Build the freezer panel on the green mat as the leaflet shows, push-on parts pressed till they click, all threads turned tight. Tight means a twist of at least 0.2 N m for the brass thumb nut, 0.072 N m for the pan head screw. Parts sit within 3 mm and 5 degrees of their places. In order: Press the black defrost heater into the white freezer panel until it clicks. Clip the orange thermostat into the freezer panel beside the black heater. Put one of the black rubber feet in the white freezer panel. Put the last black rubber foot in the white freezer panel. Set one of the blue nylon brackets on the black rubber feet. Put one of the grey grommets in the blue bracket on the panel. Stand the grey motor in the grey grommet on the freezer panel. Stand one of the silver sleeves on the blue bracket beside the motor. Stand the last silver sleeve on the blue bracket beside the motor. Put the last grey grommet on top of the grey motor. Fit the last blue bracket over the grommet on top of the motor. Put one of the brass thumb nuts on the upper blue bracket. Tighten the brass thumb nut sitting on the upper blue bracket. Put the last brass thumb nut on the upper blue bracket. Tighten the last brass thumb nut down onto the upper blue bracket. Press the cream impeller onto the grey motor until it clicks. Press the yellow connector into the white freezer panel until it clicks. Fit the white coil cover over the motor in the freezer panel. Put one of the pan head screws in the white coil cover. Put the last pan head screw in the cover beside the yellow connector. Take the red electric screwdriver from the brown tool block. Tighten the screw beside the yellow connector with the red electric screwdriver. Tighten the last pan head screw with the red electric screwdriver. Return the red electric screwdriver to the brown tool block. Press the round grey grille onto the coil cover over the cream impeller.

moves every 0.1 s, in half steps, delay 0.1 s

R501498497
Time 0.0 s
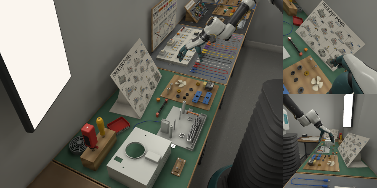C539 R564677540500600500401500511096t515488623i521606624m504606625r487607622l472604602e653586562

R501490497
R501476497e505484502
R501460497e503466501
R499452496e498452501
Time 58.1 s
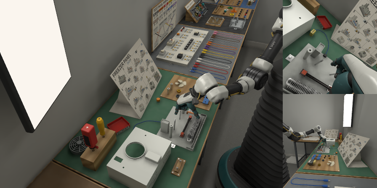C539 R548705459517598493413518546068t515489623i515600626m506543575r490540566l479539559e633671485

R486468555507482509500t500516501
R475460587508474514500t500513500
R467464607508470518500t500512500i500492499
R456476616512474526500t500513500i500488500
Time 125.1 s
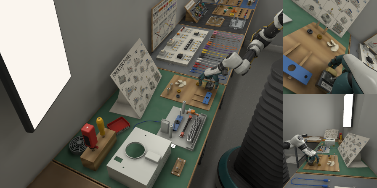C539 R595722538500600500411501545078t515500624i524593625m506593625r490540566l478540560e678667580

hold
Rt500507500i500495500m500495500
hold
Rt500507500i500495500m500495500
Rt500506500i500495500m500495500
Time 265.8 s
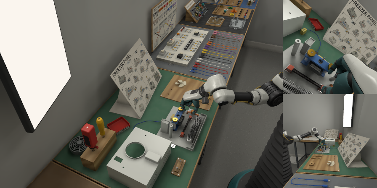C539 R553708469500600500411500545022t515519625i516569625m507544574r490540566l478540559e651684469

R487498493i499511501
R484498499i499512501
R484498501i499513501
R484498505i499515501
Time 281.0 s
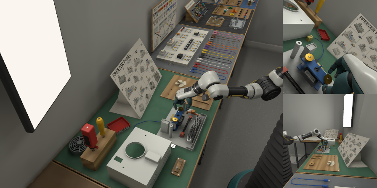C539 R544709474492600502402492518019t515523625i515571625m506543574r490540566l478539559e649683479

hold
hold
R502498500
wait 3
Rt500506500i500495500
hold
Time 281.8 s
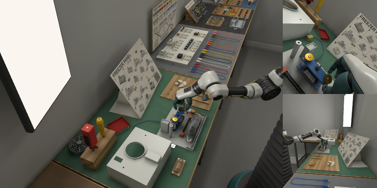C539 R544709474492600502402492519019t515523625i515571626m506543574r490540566l478539559e649683479

Ri500495500
Rt500505500i500495500
Rt500505500i500495500
Rt500501500i500497500
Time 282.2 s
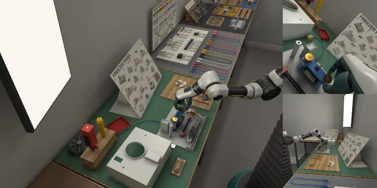C539 R544709474492600502402492519012t515528625i515565626m506543574r490540566l478539559e649683479

Rt501516495i502485495m500500499r500500499l501500499
Rt503531487i505471487m500500497r500500497l501500497
Rt505541479i508461478
Ri507463479m500500497r500500497
Rt505541480i507462479m500500497r500500497l500500498
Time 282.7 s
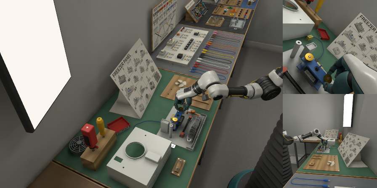C539 R544709474492600502402492519008t515530624i516563625m507544571r490540562l479539556e649683479

Rt506540480m500500497l500500498
Rm500500497r500500497l500501498
hold
R502498500500504500500m500500497r500501497l500501498
R502496500500514500500
R502496500500524500500t506540480m500500497r500501498l500501498
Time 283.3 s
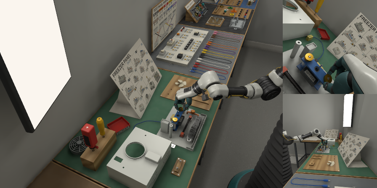C539 R544709474492600502402492520008t515530624i516563625m507544567r490540559l479541553e649683478

R502496500500528502500
R502496500500528502500m500501498r500501499l500501498
R502496500500528500500
R502496502500524500500
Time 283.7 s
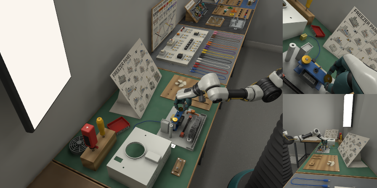C539 R544709474492600502407492537008t511531624i517563625m507544564r490541557l478542551e648683474

R504496502502518500500t512540480m500501499r499501499
R504496502502512500500
R504496502502510500500
R504496502500510500500
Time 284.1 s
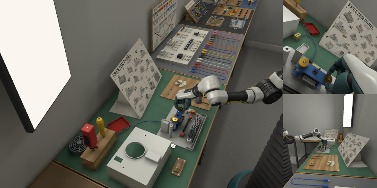C539 R544709474493600503412492546008t509531624i517562625m507545563r490542556l478542551e647682471

R504496502500510500500t514540480r500501500
R504496504500510500500
R504496504502510500500t516540480
R504496504502512500500
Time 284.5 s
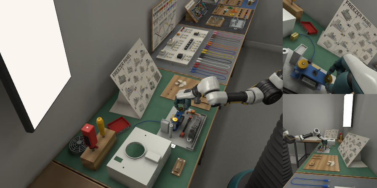C539 R544709474493600503415492551008t509531624i517562625m507546563r490543556l478542551e646682470

R504496502502512500500
R500496496500510500500
R500496496500510500500
R500496496500514500500
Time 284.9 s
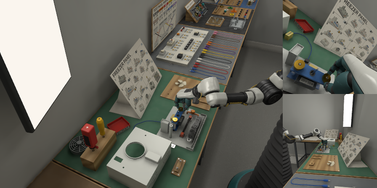C539 R545709475494600505418492557008t513531624i516562625m507545563r490543556l478542551e646681469

R500496496500520500500
R500496496500522500500
R500496496500518502500
R500496496498512502500t514540479i507463480
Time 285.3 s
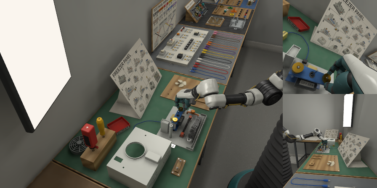C539 R545709475495600506425492566008t512531624i516562625m507545563r490543556l478542551e644680467

R499496492498510502500
R493496487498508502500i507467481
R489494485498508502500t505535482i507469481
R485494485498506502500
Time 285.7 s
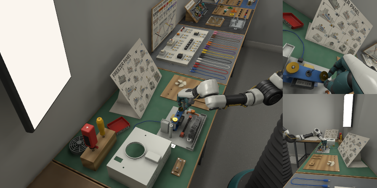C539 R547710476495600506430492571000t516537623i516555623m507545563r490543556l478542551e644680466

hold
hold
hold
R498498496500500500500
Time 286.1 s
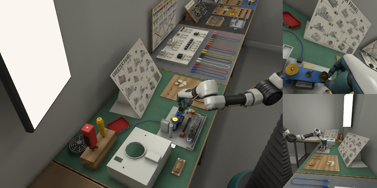C539 R547710476496600506432493573000t513538622i516555623m507545563r490543556l478542551e643679466

hold
hold
Rt508529484i506472483
R493496489t508528484
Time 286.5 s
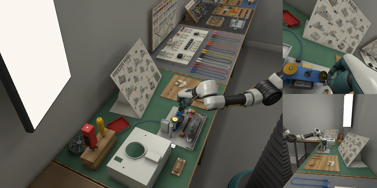C539 R547710477497600507433493574000t511544620i517550622m507545563r490543556l478542551e643680466

hold
R500498498500500500500t509528484
hold
Rt509527484i507474483
Rt509527483
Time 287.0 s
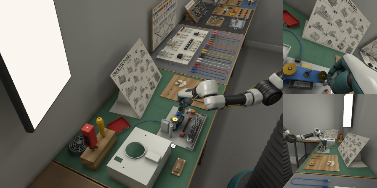C539 R547710478497600507433493574000t510545620i518549622m507545563r490543556l478542551e644680467

Rt509526483
Rt509521486i507478485
Rt508515489i506483488
R502496496500500500500i507484489
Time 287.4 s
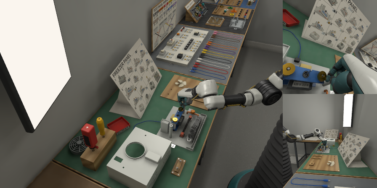C539 R547710478497600507433493574000t509554615i519542618m507546562r490543556l478542551e644680467

Rt507514490i507484490
Rt507514490
Rt506513491i506490493
Rt506510494i506496497
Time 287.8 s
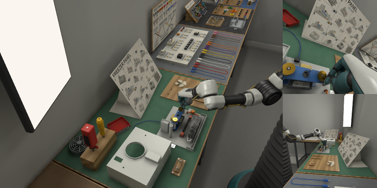C539 R547710478497600507433493574000t509557612i521532613m507546562r490543556l478542551e644680467

Rt505508496
Rm500499500
Rt503506497
Rt504506496i506499498
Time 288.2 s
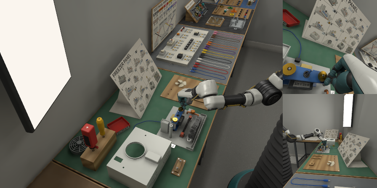C539 R547710478497600507433493574000t510558611i521531612m506546563r490543556l478542551e644680467

Rt502498502i503509505m500499501r500499501l500499501
Rt498481508i501527512m500498506r500498504l501499503
Rt495465511i500542514m500498509r500499506l500499505
Rt494464510i501543513m500499506r500499505l501499505
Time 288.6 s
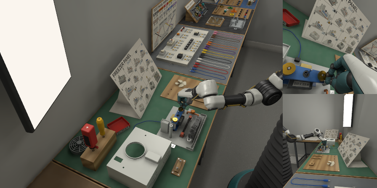C539 R548710478498600507433493574000t508544618i520540615m506544568r490541560l478541553e644680467

Ri496545511m500500506l500499503
Rt503489503i494525503r500500502
Rt507497501i498501499r500500502l500500502
R502496498i500492499r500500502
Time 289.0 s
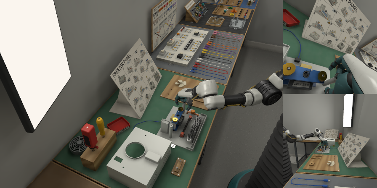C539 R547711478497600507433493574029t508519624i516582626m506544574r490541563l478540557e644680467

Rt505501500i501491499r500500502
Rl501500501
Rt502501500i499497500r500499501
Rt501501500r500499501
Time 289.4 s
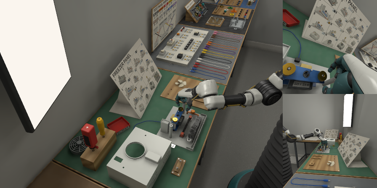C539 R547710478497600507433493574023t513520624i517573625m506544574r490541565l479540558e644680467

Rl500499501
R502496500497496506500t501501500i499499500
hold
R504498500498496504500t501501500i499499500
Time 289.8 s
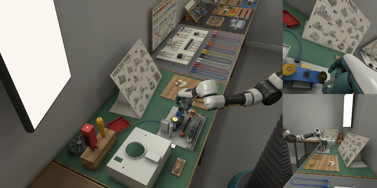C539 R547710478495600506432492573022t514521624i516572625m506544574r490540566l478539559e645681468

hold
hold
R502496498
R499488492500498500500
R488472477500492500500
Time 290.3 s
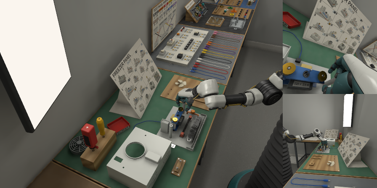C539 R547710478495600506432492573021t515522624i515572625m506544574r490540566l478539559e645681468

R479464466500476500500
R479470466500448500500
R486482475500426500500
R490486481500414502500
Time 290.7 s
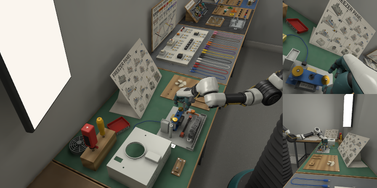C539 R543706473494600504417493556021t515522624i515572625m506544574r490540566l478539559e644680469

R491488485500426502500
R495490490500454502500
hold
hold
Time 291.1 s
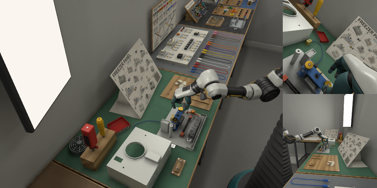C539 R541704470492600502402492519021t515522624i515572625m506544574r490540566l478539559e645681475

hold
R513500511t501502500i500499500
R520504522t501505499i501494499m500500499
R520510524t501500500i500499500m500499500
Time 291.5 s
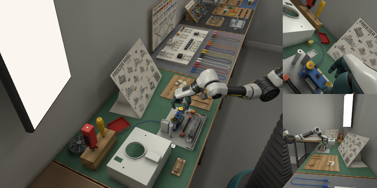C539 R542705471492600502402492518020t515523624i515571625m506544574r490540566l478539559e647682477

R513514515t501507499i501492499m500500499r500500499l500500499
R507518507t500499501i499502501m500500501r500500501l501500500
R504518500r500500501
R502512498
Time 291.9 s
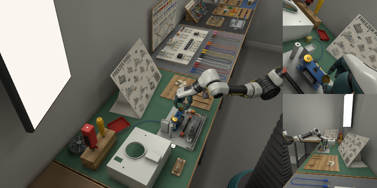C539 R544708474492600501402492519015t516526624i516567625m506544574r490540566l479539559e649683479

hold
hold
Rr500500499
hold
Rt500505500i500493500
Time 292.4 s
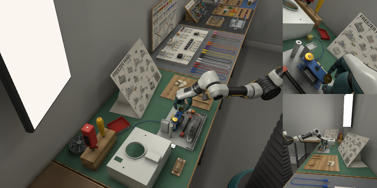C539 R544709474492600501402492519018t515524624i515570626m506544575r490540566l479539559e649683479

hold
Rt499505500i500493500
Rt499505500i500497499
hold
Rt500501499i501495499
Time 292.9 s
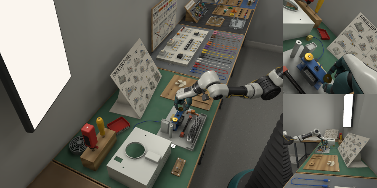C539 R544709474492600501402492519011t515528625i515565626m506544575r490540566l479539559e649683479

Rt501516495i503480494m500500498r500500499l500500499
Rt503530488i506466486m500500497r500500497l500500498
Rt505540480i509458477m500500497l500500497
Rm500500497r500500497
Rt505540480m500500497r500500497l501501497
Rm500500497r500500497
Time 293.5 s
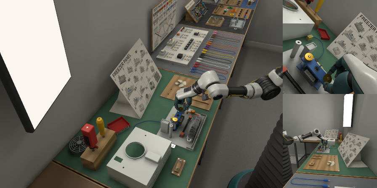C539 R544709474492600501402492519008t515530624i515563626m507544571r490540563l479539556e649683479

Rm500500497r500500497l501501498
Rm500500497r500500497l500500498
hold
R502496498500502500500m500500497r500501498l500500498
R502496498500516500500
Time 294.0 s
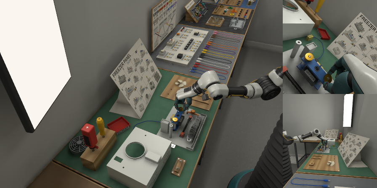C539 R544709474492600501402492519008t515531624i515563626m507544567r490540559l479540553e649683479

R502496498500528502500
R504496498502524502500m500501498r500501499l500501499
R504496500502512500500
hold
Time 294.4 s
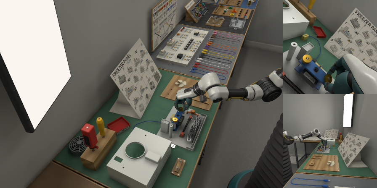C539 R544709474492600502405492531008t512531624i515563626m507545564r490541557l479540552e649683476

Rt510538481m500500499r499501499l500501499
hold
R504496502500508500500
R504496500500520500500
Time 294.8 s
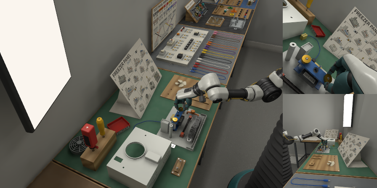C539 R544709474492600503406492533008t513531624i516563626m507545563r490542556l478542551e648683475

R504496500500524500500
hold
R504496502502508500500
Rt512539480r500501499
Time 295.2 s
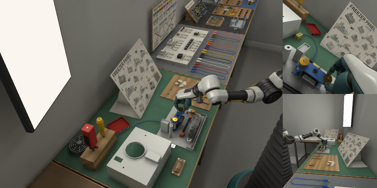C539 R544709474493600503410492543008t511531624i516563626m507545563r490542556l478542551e648683473

hold
R504496502500502500500
R504496502500512500500
R504496502500522500500
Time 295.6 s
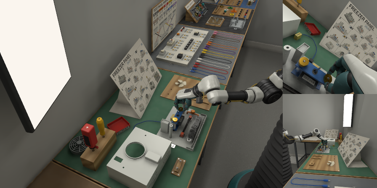C539 R544709474493600504411492545008t512531624i516563626m507545563r490543556l478542550e647682472

R504496500500520500500
R500496496
Rt509538481i509460478
hold
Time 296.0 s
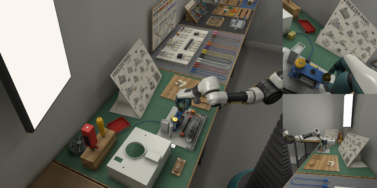C539 R545709475493600504415492552007t514532624i515562626m507545563r490543556l478542550e647682470

hold
Rt505521493i504478492
Rt499500500i500499500
Rt500498500i500502500
Rt500497500i499504500
Rt502492499i500509499m500500502r500499502l500499501
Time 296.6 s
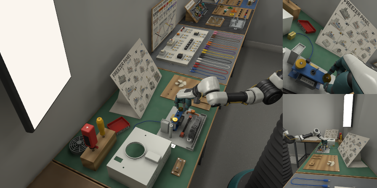C539 R545709474493600504415492552012t513528624i515565626m507545563r490543556l478542550e647682470

Rt502491500i500509499m500497504r500498506l501498505
Rt501494500i500505499m500499506r500499504l500499504
Rt500499501i500501500m500500506r500498504l501498504
Ri500498500m499500506r500499505l500499504
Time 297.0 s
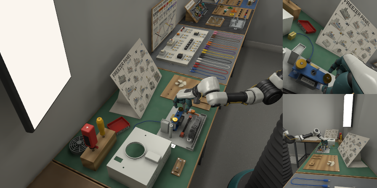C539 R545709474493600504415492552022t515521624i515573625m507544568r490541560l478540555e647682470

Rm499500505l501499504
Rm500500504r500501503
Rr500500502
Rr500500501l500500501
R504492500t500502499
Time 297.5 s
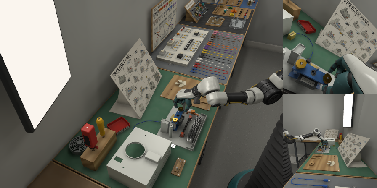C539 R545709474493600504415492552021t515522625i515572625m507543574r490540566l479539559e647682470

R505470508500498500500t500506499i500496500m500500499
R506448523500494500500t500501500i500501500m499500500
R509442561500486500500t500505499i500495499m500500499r500500499
R514454596500478500500t500498500i500501500m500500501r500500501
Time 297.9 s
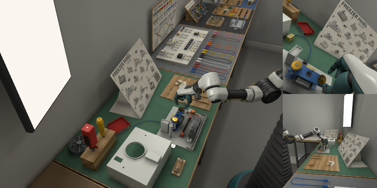C539 R545702479493600504413492549017t515525624i515570625m506543574r490540566l479539559e646682476

R520466622500474500500t500498500
R523474626500472500500i500502501r500500501
R525488625500476500500
R528500621500480498500
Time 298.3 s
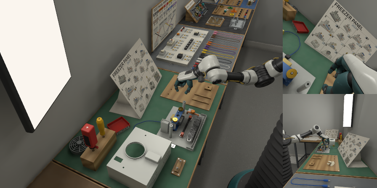C539 R549698503493600503406492534019t515524624i515571626m507543574r490540566l479539559e651676507

R530516617498488498500
R530526617498492496500
R524532618498500496500
R518528620499506494500
